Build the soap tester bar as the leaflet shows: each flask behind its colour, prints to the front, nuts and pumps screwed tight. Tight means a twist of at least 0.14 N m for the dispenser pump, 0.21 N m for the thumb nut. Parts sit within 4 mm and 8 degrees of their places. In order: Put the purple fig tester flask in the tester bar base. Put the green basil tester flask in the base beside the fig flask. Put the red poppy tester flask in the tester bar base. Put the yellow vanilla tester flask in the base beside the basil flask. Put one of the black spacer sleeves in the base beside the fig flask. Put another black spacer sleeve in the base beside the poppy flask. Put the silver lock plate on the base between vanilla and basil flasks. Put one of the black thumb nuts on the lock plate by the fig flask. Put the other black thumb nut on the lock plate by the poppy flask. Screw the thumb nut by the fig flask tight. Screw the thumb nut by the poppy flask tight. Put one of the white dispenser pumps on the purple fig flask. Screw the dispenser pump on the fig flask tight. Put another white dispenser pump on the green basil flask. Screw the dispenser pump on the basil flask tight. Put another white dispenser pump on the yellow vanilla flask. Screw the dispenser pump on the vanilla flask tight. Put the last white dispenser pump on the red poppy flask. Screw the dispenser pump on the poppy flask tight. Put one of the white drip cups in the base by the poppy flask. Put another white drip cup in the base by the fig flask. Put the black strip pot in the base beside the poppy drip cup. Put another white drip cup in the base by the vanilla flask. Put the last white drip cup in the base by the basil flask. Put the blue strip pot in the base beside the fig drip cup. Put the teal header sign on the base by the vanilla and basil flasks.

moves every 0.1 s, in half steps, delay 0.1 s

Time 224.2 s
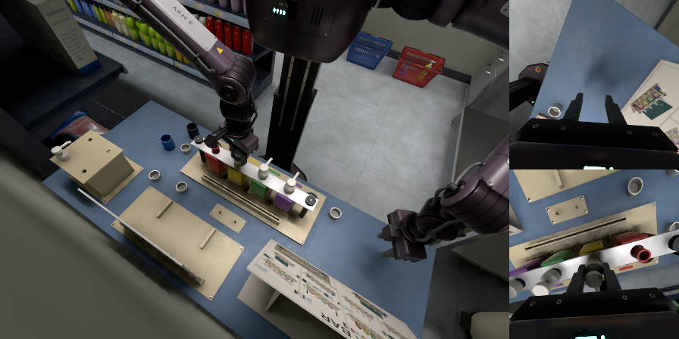C557 R498648354500600500427500568032e443531370 L599659291500600500486500401041e642548335

hold
R497500503
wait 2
R497500503500546500500
R497500503500592500500e486524507
R499500504500606500500
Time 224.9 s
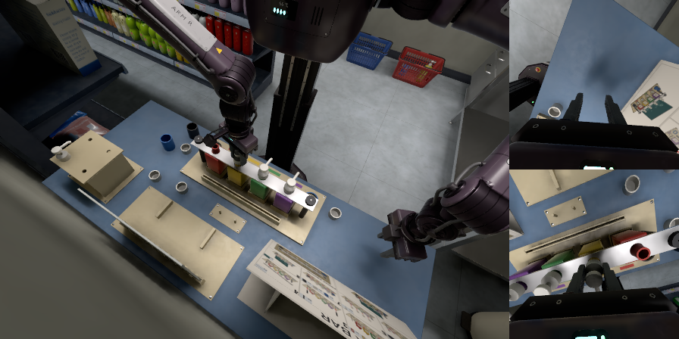C557 R497648354500600500437500578032e442532371 L599660291500600500486500401041e642548335

R499500504500608500500
R499500504500608500500
R497500503500608500500
R499500502502608501500
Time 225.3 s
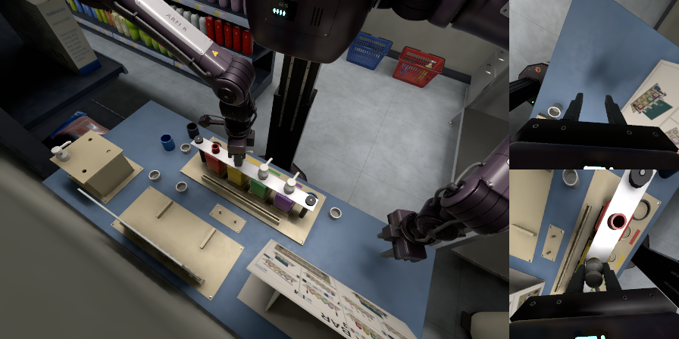C557 R497649354500600499514501599032e438539373 L599659291500600500486500401041e642548335

R499500502502610501500e495524503
R497500503500608500500
R497500503500608500500
R499500504500608500500
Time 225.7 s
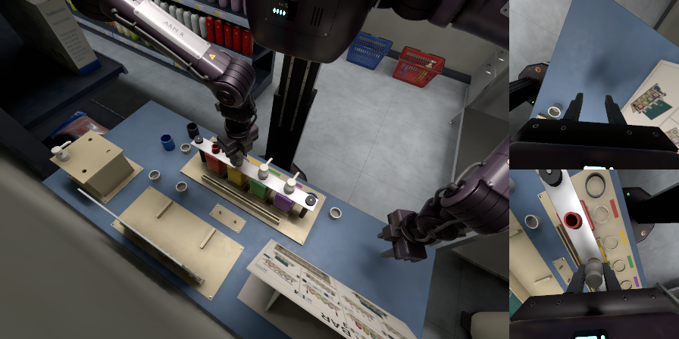C557 R497649354500600500582500557032e436544375 L599659291500600500486500401041e642548335

R499500504500608500500
R499500504500608500500e498522506
R497500503500610500500
R499500504500610500500e499506502
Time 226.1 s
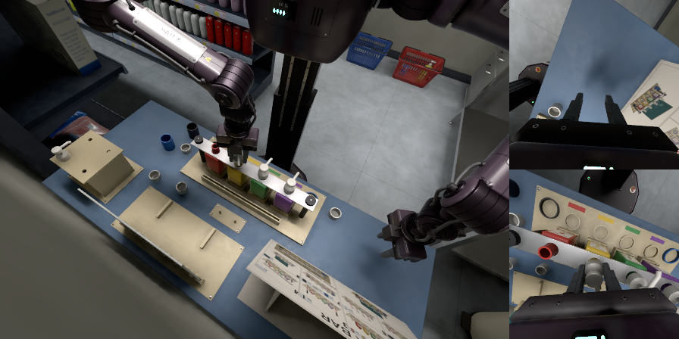C557 R497649354500600500598500479032e434550377 L599659291500600500486500401041e642548335

R499500504500608500500e503498497
R499500504500606500500
R499500504500608500500e501500498
R499500504500608500500
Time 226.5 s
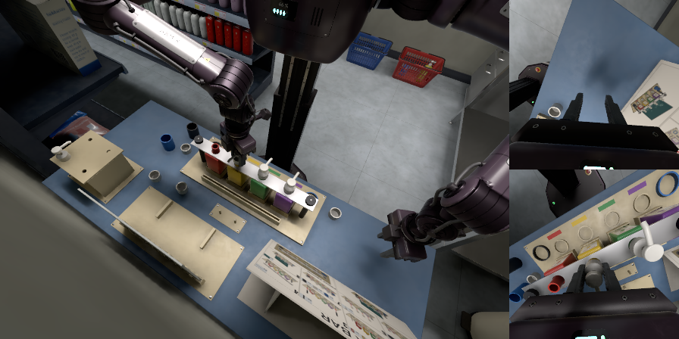C557 R497649354500600500550500414032e433552378 L599660291500600500486500401041e642548335

R499500504502608501500e501506498
R499500504500608500500e504496495
R499500504500608500500
R499500504501608498500e500500500
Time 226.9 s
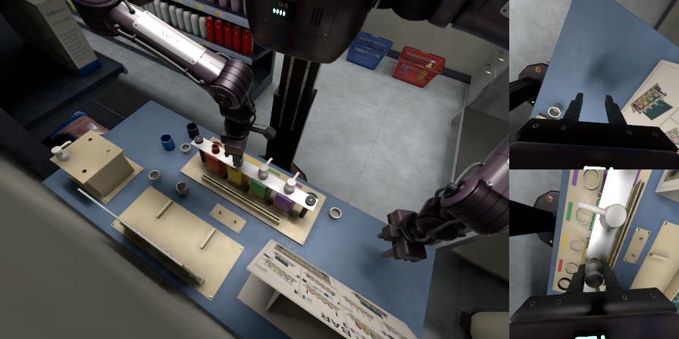C557 R497649354500600500471500404032e433552378 L599660291500600500486500401041e642548335

R499500504501610498500e503494497
R499500504500608500500
R499500504502608501500
R499500504501608498500e499522507
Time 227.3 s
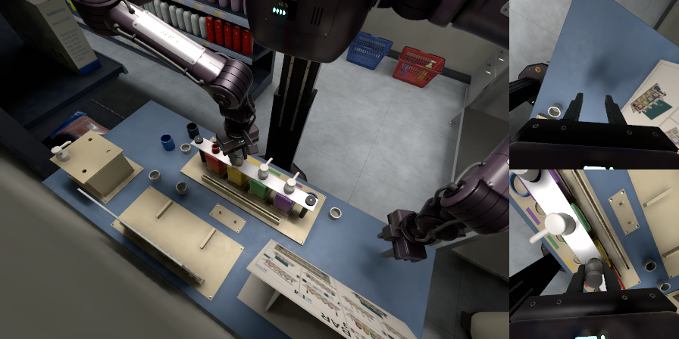C557 R497649354500600499410500456032e433553379 L599659291500600500486500401041e642548335

R500500503500602500514
R500500503500564500500
hold
hold
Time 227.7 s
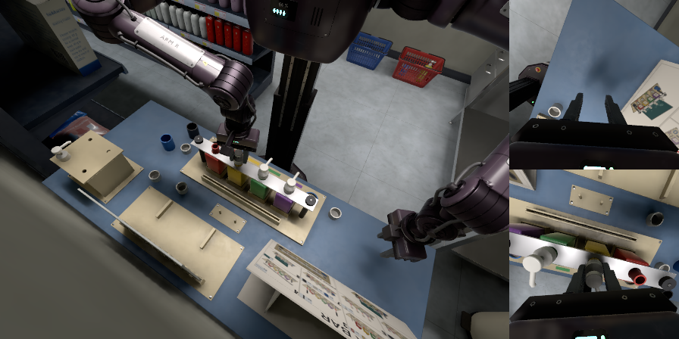C557 R497649354500600500403500523032e433557380 L599659291500600500486500401041e642548335

hold
R499500502500500500500
hold
hold
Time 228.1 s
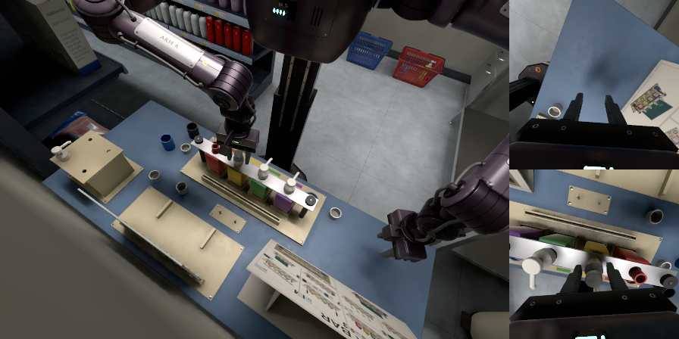C557 R497649354500600500403500524046e433557380 L599659291500600500486500401041e642548335

hold
R499474504500454500500e502452486
R499450504500408500500e503426481
R499444502500392500500e499444492
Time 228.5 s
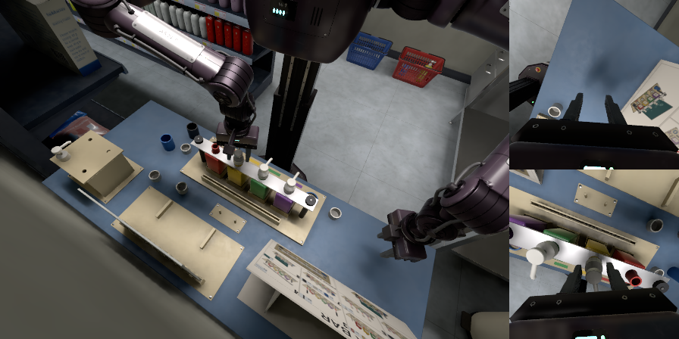C557 R497646354500600500400500501046e433553379 L599659291500600500486500401041e642548335

R497454503500392500500e498466499
R497472503500396500500
R497490503500402500500
R499498502500406500500
